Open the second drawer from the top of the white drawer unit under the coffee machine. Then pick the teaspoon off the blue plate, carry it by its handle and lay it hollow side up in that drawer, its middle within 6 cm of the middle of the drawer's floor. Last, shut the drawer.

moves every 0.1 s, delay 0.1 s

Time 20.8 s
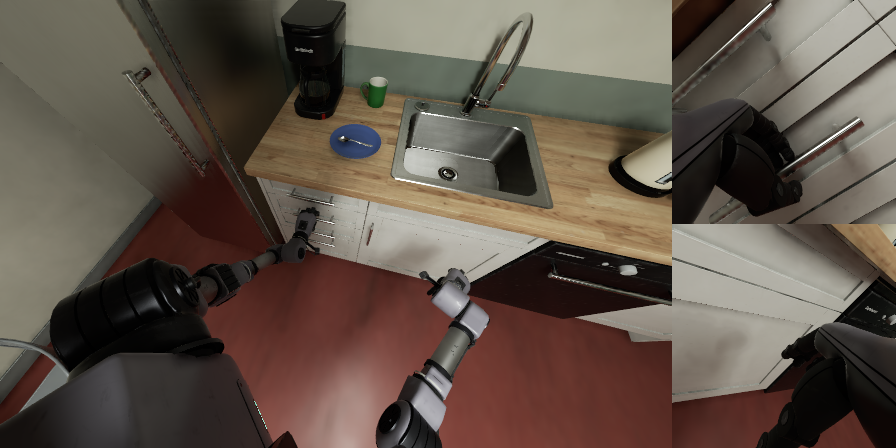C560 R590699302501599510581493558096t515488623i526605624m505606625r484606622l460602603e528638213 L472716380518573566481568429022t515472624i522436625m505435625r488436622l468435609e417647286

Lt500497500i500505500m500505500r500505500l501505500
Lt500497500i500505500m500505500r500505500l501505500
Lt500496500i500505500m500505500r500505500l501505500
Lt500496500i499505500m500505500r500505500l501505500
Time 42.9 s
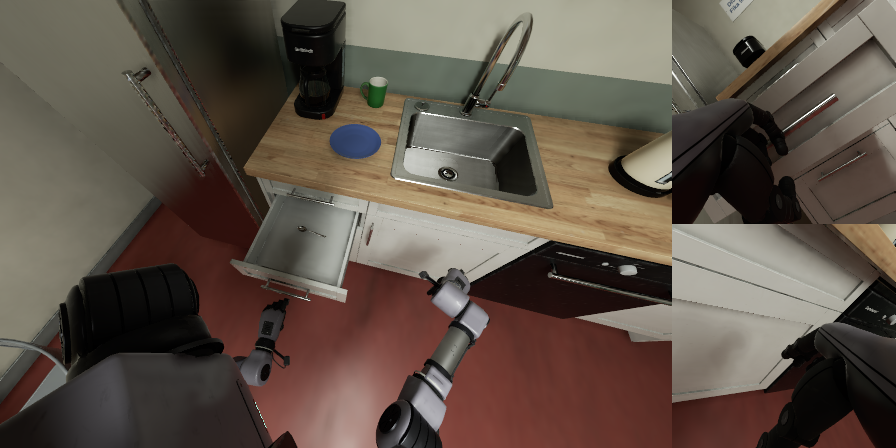C560 R590699302501599510581493558096t515488623i526605624m505606625r484606622l460602603e528638213 L447724286512574566487567427013t515473609i523434610m505457574r489460566l473462559e398637223

L506499514
L508499522
L509499526
L512500540501500500500
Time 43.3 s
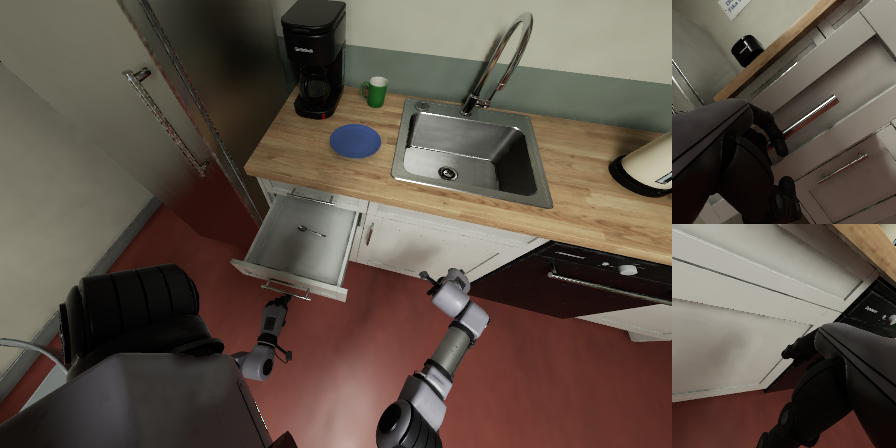C560 R589699302501599510581493558096t515488623i526605624m505606625r484606622l460602603e528638213 L449724292512574566487567427012t515473609i522436609m505457574r489460566l473462559e398639227

L516500552
L518500560i500496502
L519500562
L518500561i500496502
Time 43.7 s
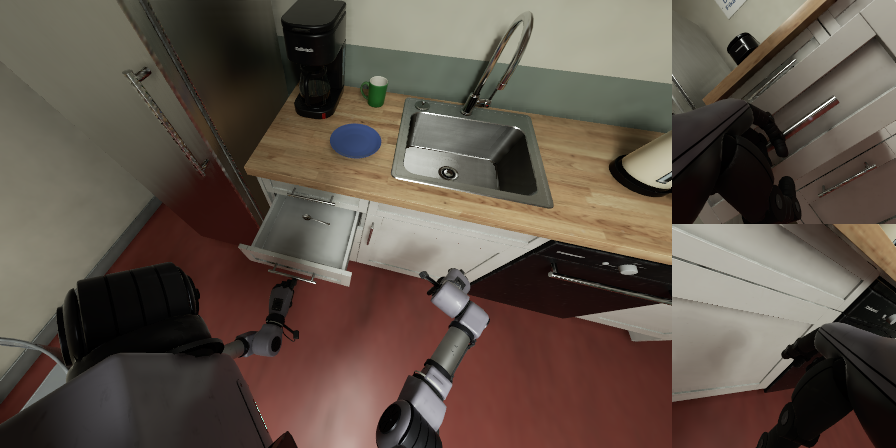C560 R589699302501599510581493558096t515488623i526605624m505606625r484606622l460602603e528638213 L453724308512574567487568428011t515473609i522437608m505457574r489460566l473462559e400643236

L518500559501499500500i500496502
L517499559i500496502
L518499560i500495502
L518499561
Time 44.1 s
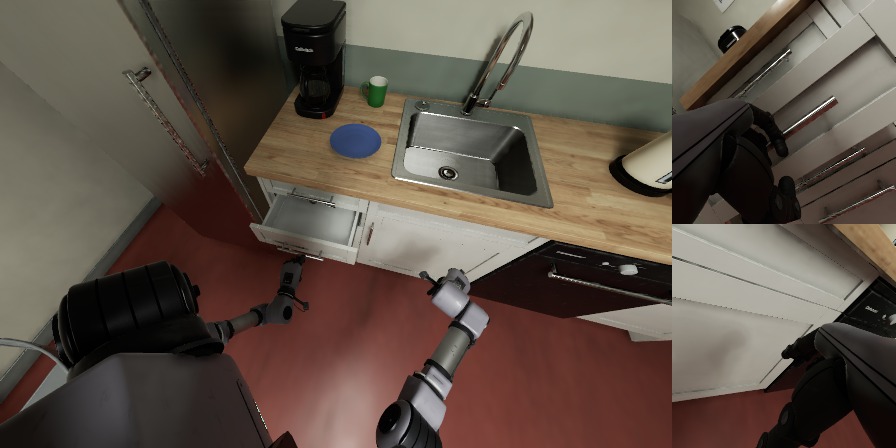C560 R589699302502599510581493558096t515488623i526605624m505606625r484606622l460602603e528638213 L461724334512573568488569428012t515472609i522436610m505457574r489460566l473462559e407649256

L518499561500500500500
L518499559501500500500
L516499555
L513499544
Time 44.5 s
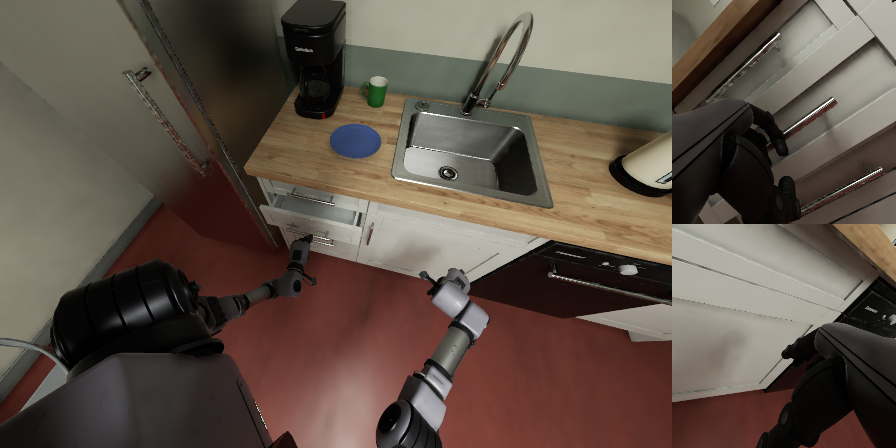C560 R589699302502599510581493558096t515488623i526605624m505606625r484606622l460602603e528638213 L466724354512572568488569429012t515472609i523435610m505457574r489460566l473462559e414650268

L510499532i500496501
L506500521
L504500516i500498500
L504500515i500499500
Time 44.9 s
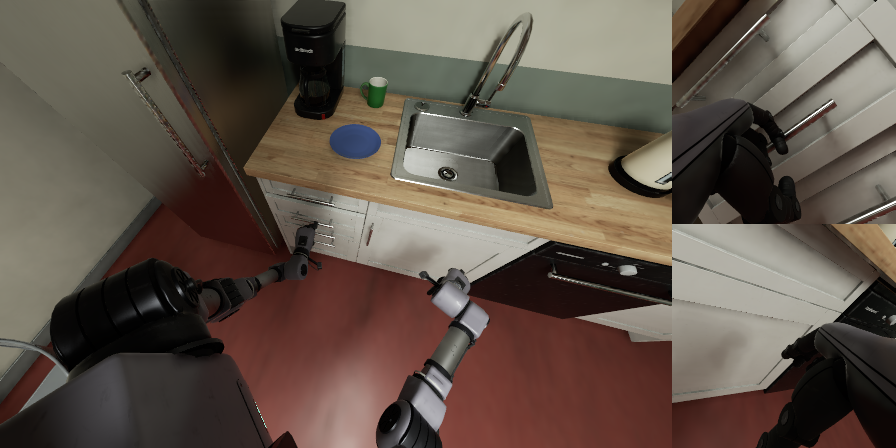C560 R590699302502599510581493558096t515488623i526605624m505606625r484606622l460602603e528638213 L470723368512572569488570429013t515473609i523432611m505457574r489460566l473462559e421650278

L504500513i500501499
L502500507i500503499
hold
hold
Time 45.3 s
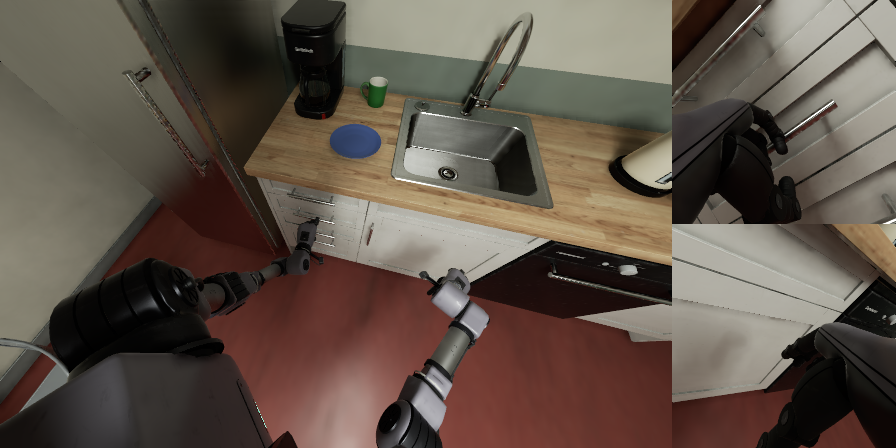C560 R589699302501599510581493558096t515488623i526605624m505606625r484606622l460602603e528638213 L472723373512572569488570429013t515473609i523434609m505457574r489460566l473462559e424650282

Li500501501
L500502501t500503500i500497501
L498502495t500507500i501493501
L496501486t500509500i501488501
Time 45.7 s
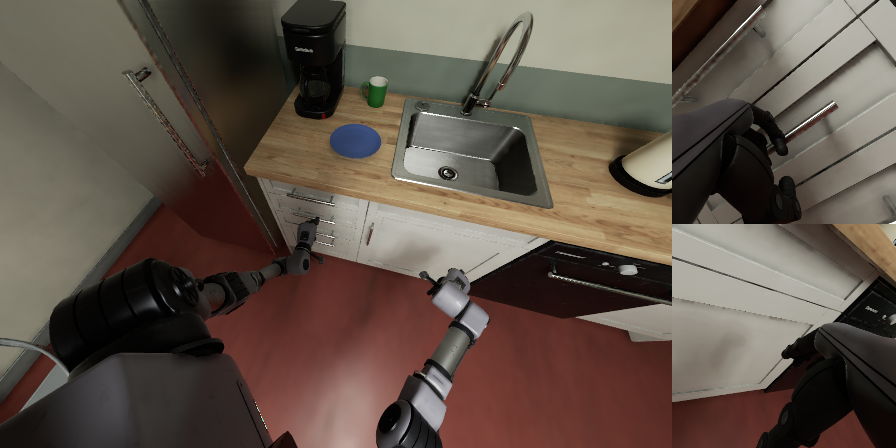C560 R590699302501599510581493558096t515488623i526605624m505606625r484606622l460602603e528638213 L472723373512571569488570430013t515473609i523434609m505457574r489460566l473462559e423650282

L492496473t500508500i501490500
L489490463i500496500
L489480462
L491473469
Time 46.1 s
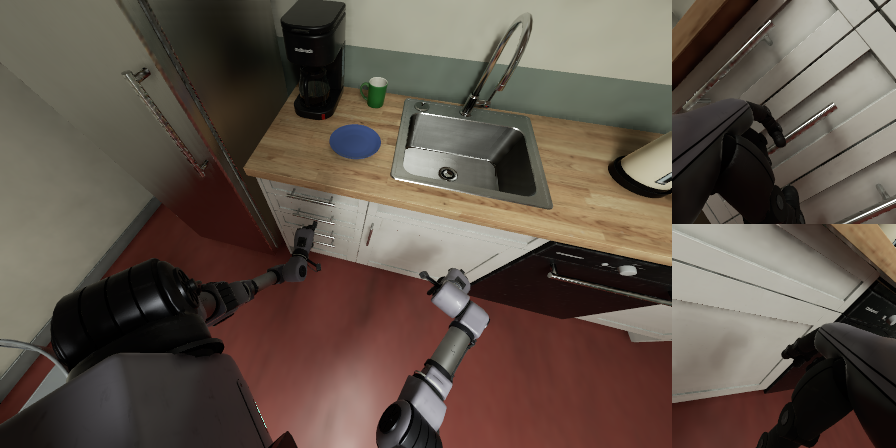C560 R590699302501599510581493558096t515488623i526605624m505606625r484606622l460602603e528638213 L468720361512572568488569429028t515483609i524423610m505457574r489460566l473462559e412650270

L494475478
L496482485
L498491491
hold
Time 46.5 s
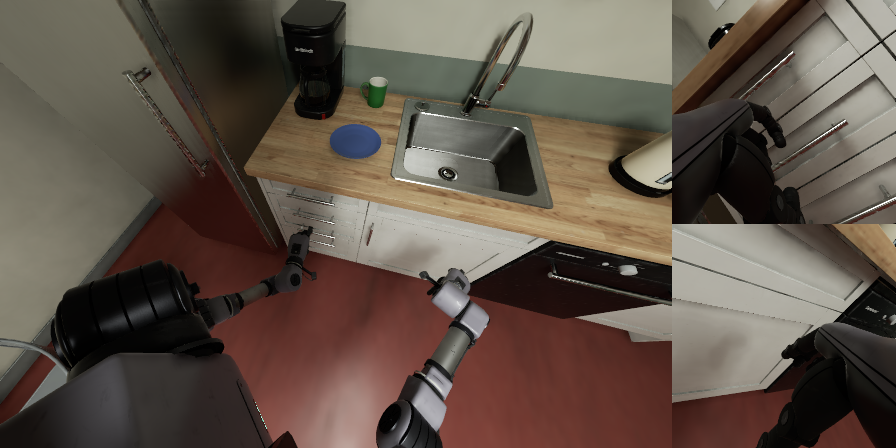C560 R590699302501599510581493558096t515488623i526605624m505606625r484606622l460602603e528638213 L466711353512572568488569429028t515483609i524424610m505457574r489460566l473462559e404648262

hold
hold
hold
hold
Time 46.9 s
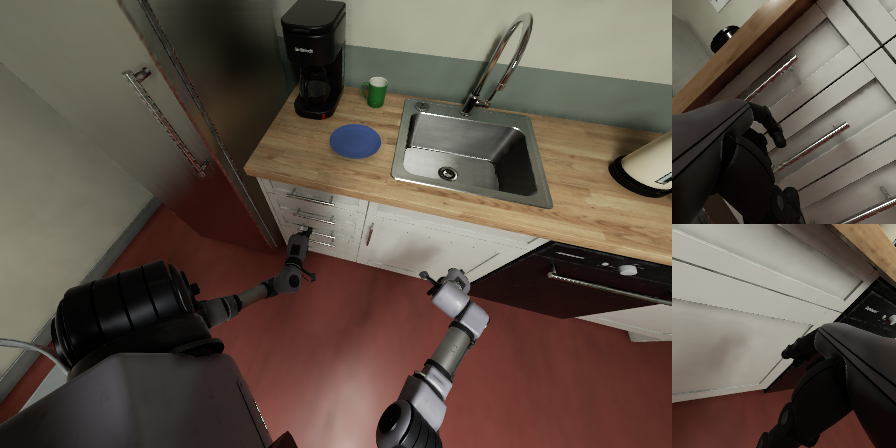C560 R590699302501599510581493558096t515488623i526605624m505606625r484606622l460602603e528638213 L466711352512572568488569429028t515483609i524424610m505457574r489460566l473462559e404648262

hold
hold
hold
hold
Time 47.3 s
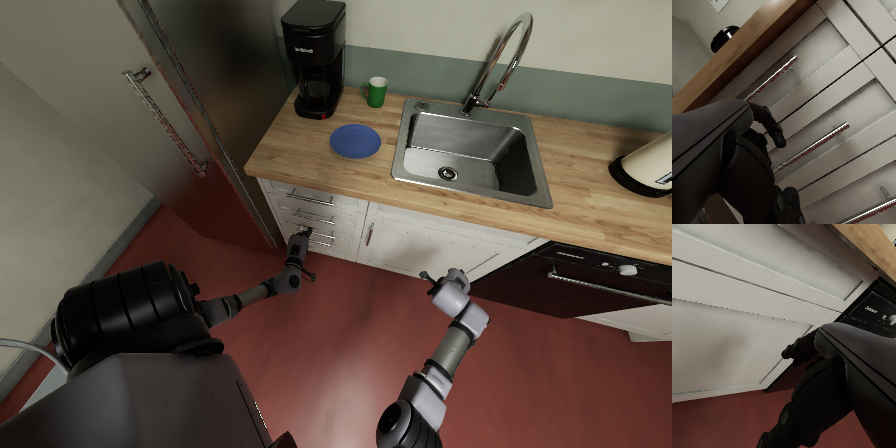C560 R590699302501599510581493558096t515488623i526605624m505606625r484606622l460602603e528638213 L466711352512572568488569429028t515483609i524424610m505457574r489460566l473462559e404648262

hold
hold
hold
hold
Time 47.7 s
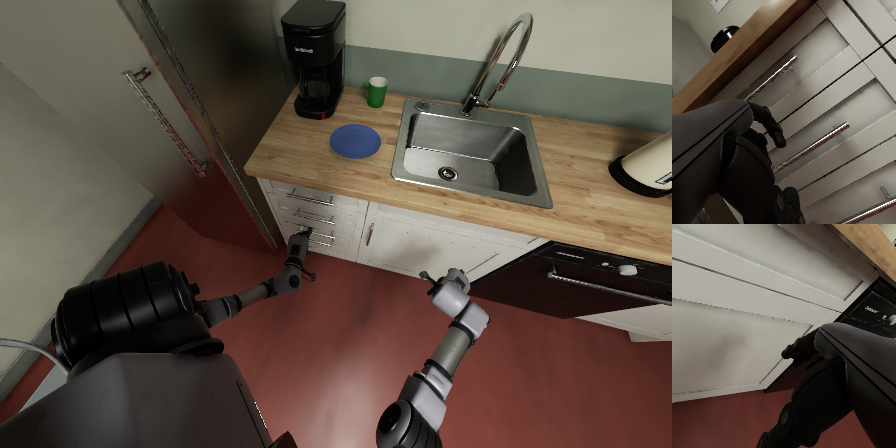C560 R590699302501599510581493558096t515488623i526605624m505606625r484606622l460602603e528638213 L466711352512572568488569429028t515483609i524424610m505457574r489460566l473462559e404648262

done
